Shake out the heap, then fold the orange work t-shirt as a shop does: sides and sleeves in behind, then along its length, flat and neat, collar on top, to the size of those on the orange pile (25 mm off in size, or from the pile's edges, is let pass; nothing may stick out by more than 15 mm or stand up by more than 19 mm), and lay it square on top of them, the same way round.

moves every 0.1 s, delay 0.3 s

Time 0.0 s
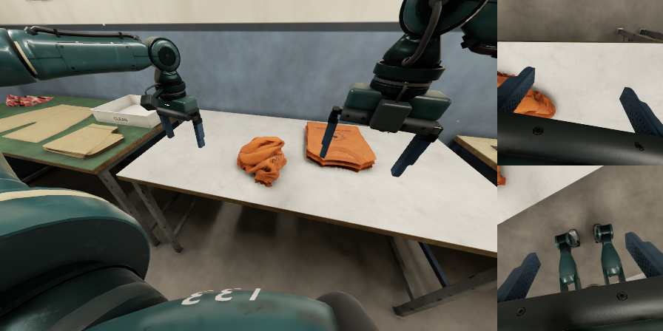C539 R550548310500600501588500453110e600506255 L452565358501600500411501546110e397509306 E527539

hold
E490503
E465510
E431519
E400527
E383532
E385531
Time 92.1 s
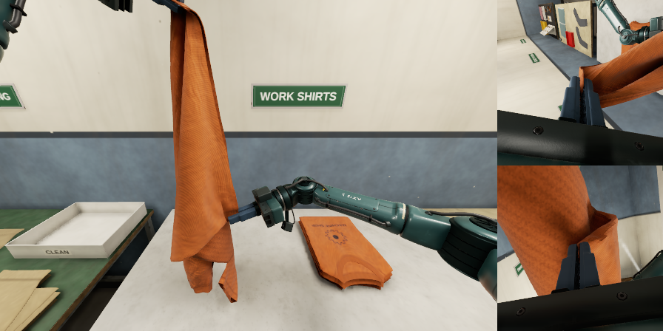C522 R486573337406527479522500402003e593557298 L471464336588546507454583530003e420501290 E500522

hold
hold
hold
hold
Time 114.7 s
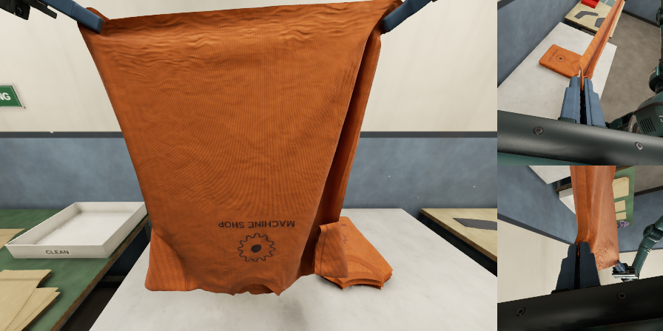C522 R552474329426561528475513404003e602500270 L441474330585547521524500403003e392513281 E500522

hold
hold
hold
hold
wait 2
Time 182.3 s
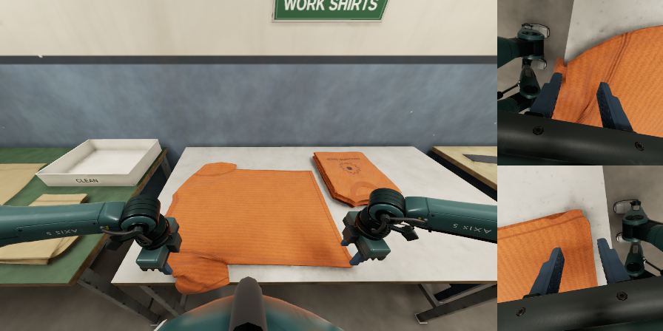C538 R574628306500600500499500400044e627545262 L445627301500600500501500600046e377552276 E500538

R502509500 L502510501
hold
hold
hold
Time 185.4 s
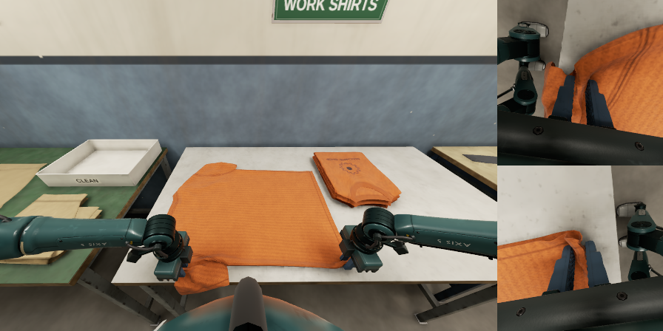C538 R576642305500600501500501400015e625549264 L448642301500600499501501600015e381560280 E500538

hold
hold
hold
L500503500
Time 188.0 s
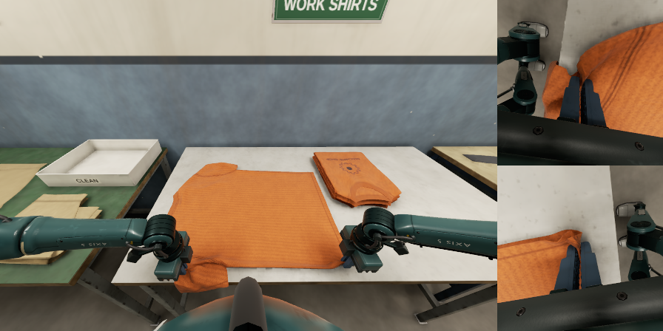C538 R576642305500600501499501400005e625549264 L448642301500600500501500600004e381560280 E500538

hold
hold
hold
L500502500
hold
hold
hold
L500503500
hold
hold
hold
L500502500
hold
hold
L500503500
hold
hold
hold
L500502500
hold
hold
hold
L500503500
hold
hold
hold
L500502500
hold
hold
R500502499
L500501500
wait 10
R500500500500500500500
hold
hold
hold
R500501500500500500510
hold
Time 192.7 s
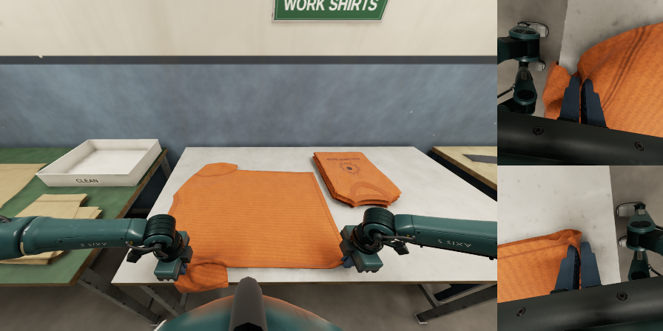C538 R576642305500600501499501400004e625549264 L448642301500600500501500600004e381560280 E500538

hold
hold
hold
hold
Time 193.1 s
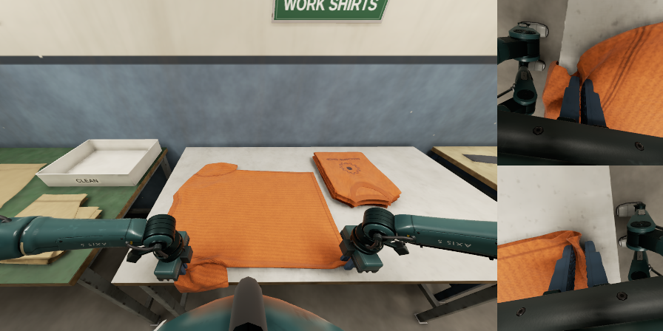C538 R576642305500600501499501400014e625549264 L448642301500600500501500600004e381560280 E500538

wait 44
R500500500500500500493
R500500500500500500493
R500501501500500500493
hold
R500500500500500500495
hold
R500501500
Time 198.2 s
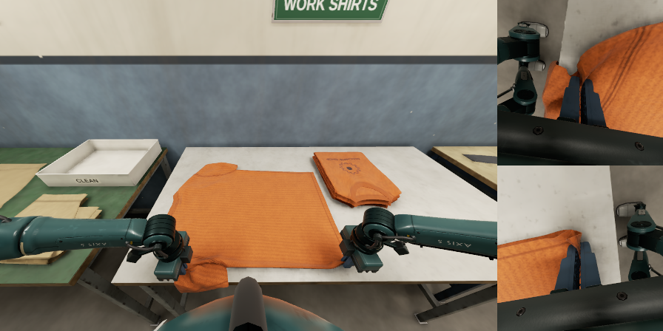C538 R576642305500600501499501400004e625549264 L448642301500600500501500600004e381560280 E500538

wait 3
R500497501499500500500 L500496502
R500493503498500501500 L500490505
R501487507498500501500 L500483509499500500500
R501483510498499500500 L500478512
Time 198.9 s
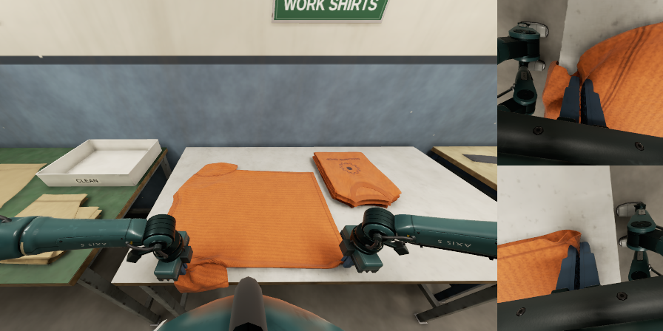C538 R576642305500600501499501400002e625549264 L448642301500600500501500600004e381560280 E500538

R500481512498499500500 L500477514498500500500
R500481512497500500500 L500477515
R500482513497500500500 L500478516498500500500
R500483514497500500500 L500479517498500501500
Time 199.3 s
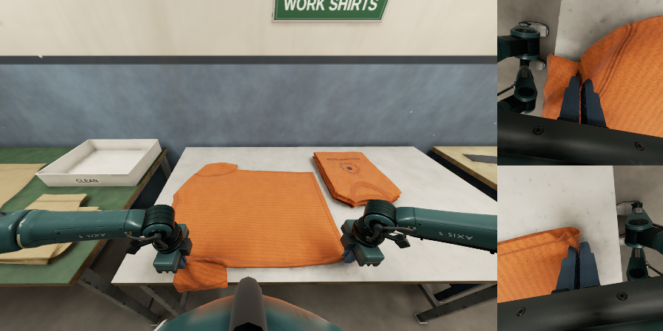C538 R576637307500600498499498400002e625547264 L448636304500600498501502600004e381557281 E500538

R500484515498500500500 L500480519497500500500
R500485516498500500500 L500481520497500500500
R500487517497500500500 L500484521497500500500
R500488519497500500500 L500486522498500500500e509491511
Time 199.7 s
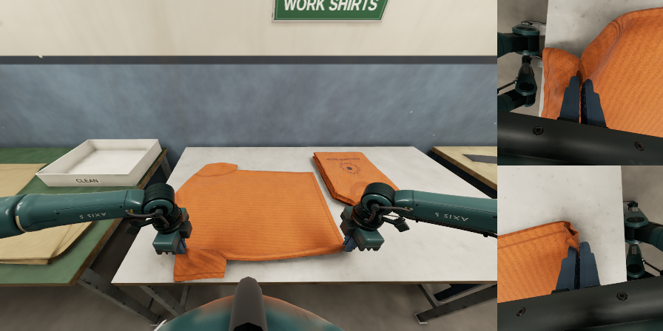C538 R576630313499600494500494400002e624545267 L448627311500600495501505600004e382553283 E500538

R500491520497500500500 L499489524497500500500
R500493521497500500500 L500490526497500500500
R500497521497500500500 L500496526497499501500
R500501521496500499500 L500501526497500501500
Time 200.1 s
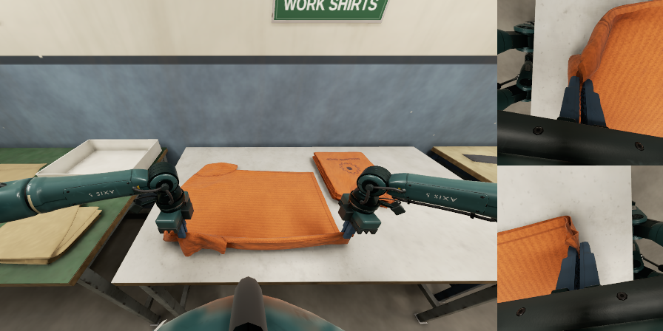C538 R576624320499600490500490400002e622544271 L448620319500600491501509600004e385550286 E500538

R500506520496500499500 L500507525497500500500
R500509520497500500500e486502517 L499510524497500500500
R500511518498500500500 L499513523497500500500
R500511518498500500500 L500515522498500500500
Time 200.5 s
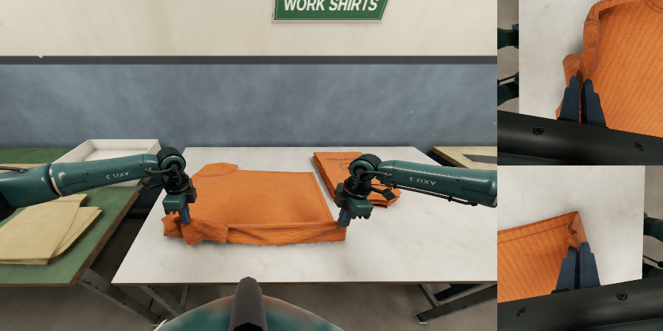C538 R576622328499599485499485401002e617544278 L448618330500599486501514599004e390550292 E500538

R500514516497500500500 L500517520498500500500
R500516516497500500500 L500519519498500500500
R500517514 L500521518498500500500
R500517513498500500500 L500522517498500501500
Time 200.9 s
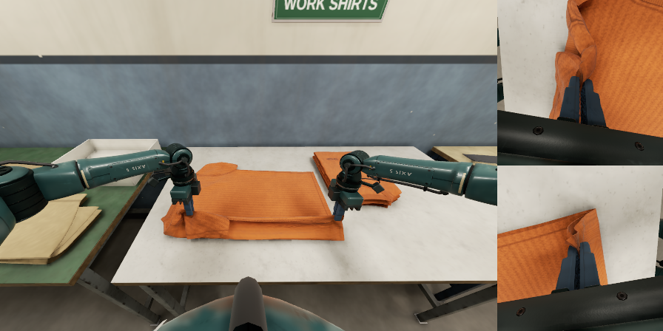C538 R576626336499598481499481402002e611546286 L448622339500598482501518598004e397552297 E500538

R500518512 L499522515498500501500
R500518511498500500500 L500522513
R500515508 L500518510499500500500
R500511505 L500514507
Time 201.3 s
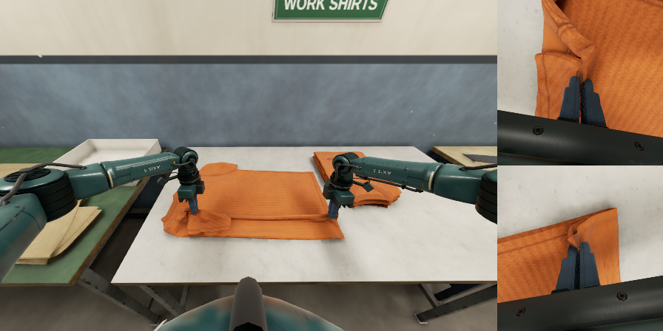C538 R576633342499597477499477403002e604550291 L448631347500598478501522598004e406557301 E500538

R500506503 L500507504
hold
hold
hold
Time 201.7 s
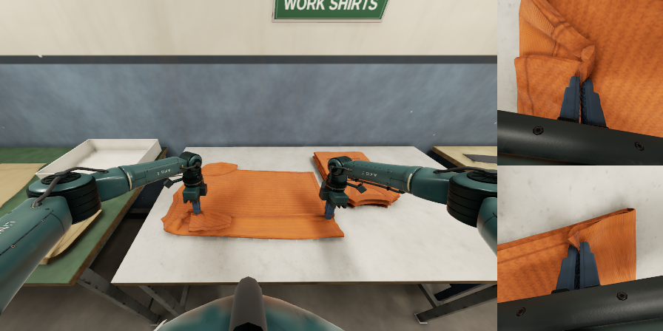C538 R576639345499597475499475403002e599555295 L448638351499597476501524597004e413561303 E500538

hold
R500499501
R500499503 L500500500499500500500
R500499505500500499500
R500499504 L500500500
L500500500500500499500
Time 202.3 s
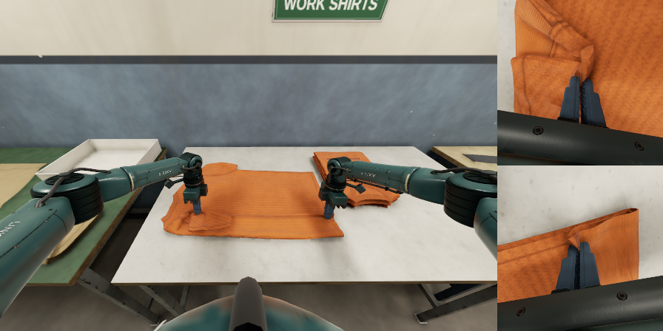C538 R576639346499597475499475403002e599555295 L448639352499597476501524597004e413561303 E500538

R500500501
hold
hold
hold
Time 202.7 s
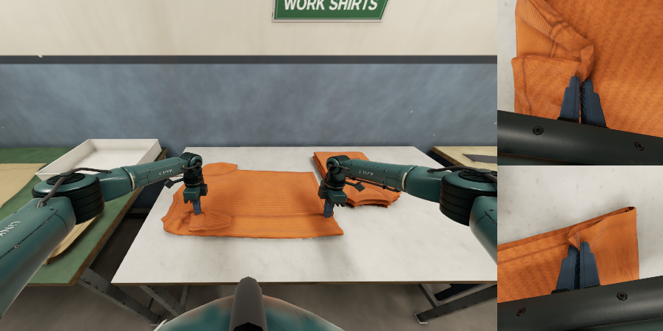C538 R576639347500597475499475403002e597555296 L448639352500597476501524597004e413562303 E500538

hold
L500500499
hold
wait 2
R500499500500500500510 L500500500500500500510
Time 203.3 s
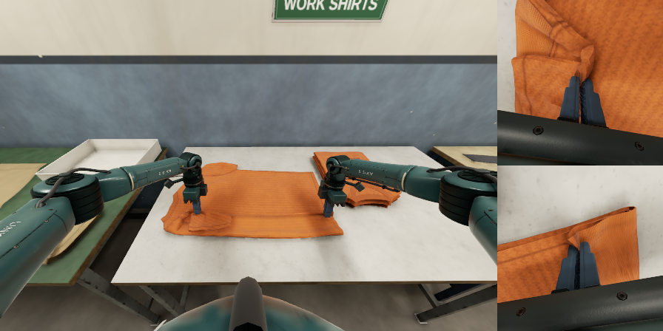C538 R576639347500597475499475403002e597555296 L448639352500597476501524597004e413562303 E500538

R500498501500500500515 L501500500500500501514
L501499501
R500499502500500501509 L501499502500500500509
R500499503 L500498503
R500498504500500500506 L500498504500500500506
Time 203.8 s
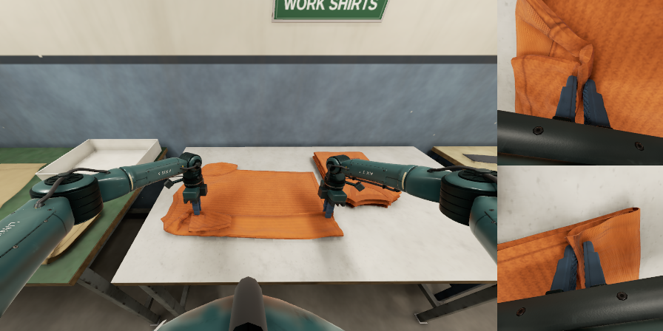C538 R576639347500597475499475403015e597555296 L448639351500597476501524597015e413561303 E500538

R500498505 L500498505
R500499506 L500498506
hold
hold
